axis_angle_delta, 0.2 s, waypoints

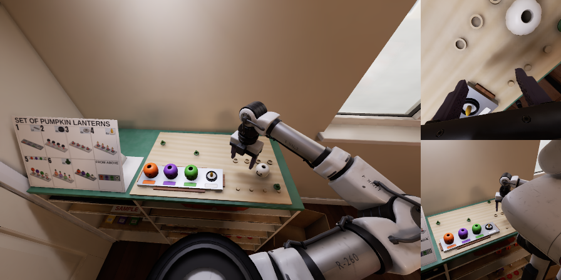R 609 -173 988, 0 -1 -100, -72 -70 0, 74. Base. Camera 252 -8 1448, 73 -7 -68, -9 -100 0

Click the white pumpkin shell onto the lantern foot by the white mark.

position: -0.1 -5.4 -0.1; rotation: -0.96 -0.01 -0.27 0.3
base: 0.0 0.0 0.0
